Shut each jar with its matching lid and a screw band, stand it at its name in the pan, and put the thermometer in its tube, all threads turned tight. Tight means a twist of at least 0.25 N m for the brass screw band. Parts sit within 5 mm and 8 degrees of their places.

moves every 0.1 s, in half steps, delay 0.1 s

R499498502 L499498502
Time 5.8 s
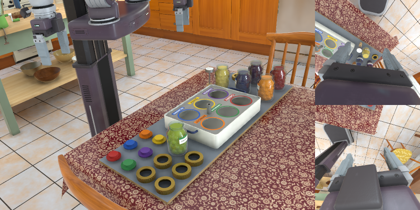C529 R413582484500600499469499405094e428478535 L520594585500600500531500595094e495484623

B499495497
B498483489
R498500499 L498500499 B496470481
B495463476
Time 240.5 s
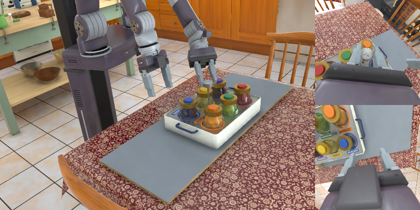C529 R494621488517597483428501431072e453510530 L534619493510557418401500488036e499543588

L498500504
L498502504
hold
L498502504
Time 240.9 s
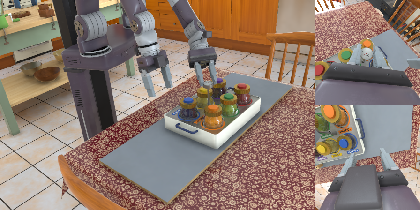C529 R494621487517597483428501431072e453510530 L534619493510557418401500488036e500544588

hold
L497502505500498500500
hold
L498502504
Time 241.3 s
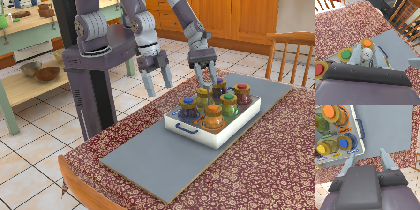C529 R494621487517597483428501431072e453510530 L534620493511557418401500487036e499544588

L498502504
L498502504
L498500504501500498500
L497502505
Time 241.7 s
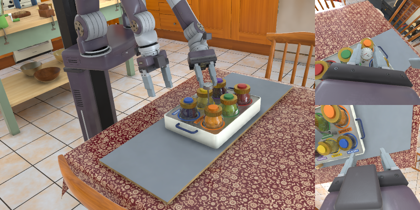C529 R494621487517597483428501431072e453510530 L534621493511557418401500487036e499545588

hold
L498502504
L498502504502500501500
L498502504
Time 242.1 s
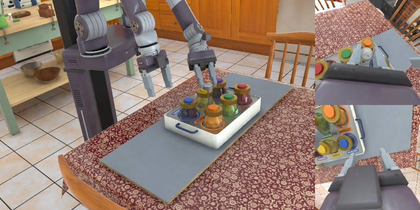C529 R494621488517597483428501431072e453510530 L533622493511557419401501487036e499545588

hold
L497500505499500502500
L497500505
L498502504
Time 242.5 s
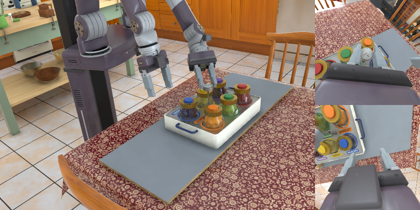C529 R494621487517597483428501431072e453510530 L534622493511557418401500487036e499546588

L498502504
L498502504
L498504504501498498500
hold
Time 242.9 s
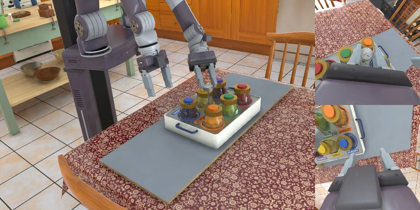C529 R493621488517597483428501431072e453510530 L534622493511557418401500487036e500546588

hold
L500504504502500501500
hold
L498502504
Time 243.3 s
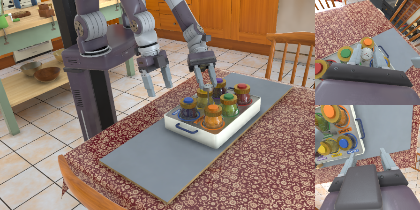C529 R494621487517597483428501431072e453510530 L534622493511557419401500486036e499546588

L499498502500500500500
hold
hold
hold
hold
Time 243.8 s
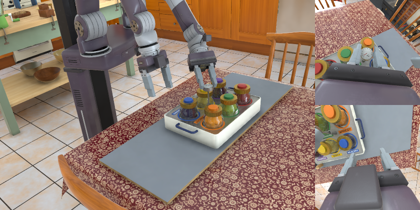C529 R494621487517597483428501431072e453510530 L534622493511557419401500486036e499546588

L499510502
L499524502
L498530504
L499536506
